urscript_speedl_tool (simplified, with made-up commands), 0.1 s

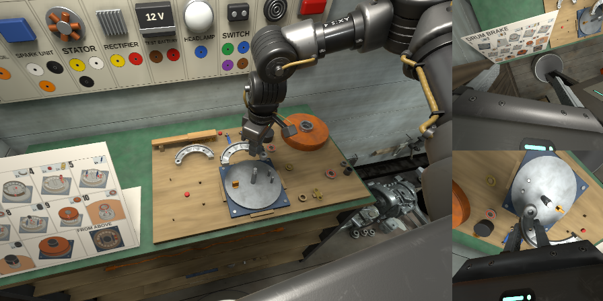R 86 490 415, 0 100 1, -53 0 -85, 26. L -426 132 123, 10 97 20, 96 -4 -26, 110. Base. Head -18 50. Camera 628, 0 77 64, 100 0 0

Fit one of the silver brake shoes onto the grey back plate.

right: speedl(in_tool([0.021, -0.023, 0.110, 0.00, 0.00, 0.00]), a=5)
right: rq_move(255)
left: speedl(in_tool([0.002, 0.003, 0.000, 0.00, 0.00, 0.00]), a=5)
left: rq_move(0)
set_base([0.000, 0.000, 0.00])
set_head([0.00, 0.00])
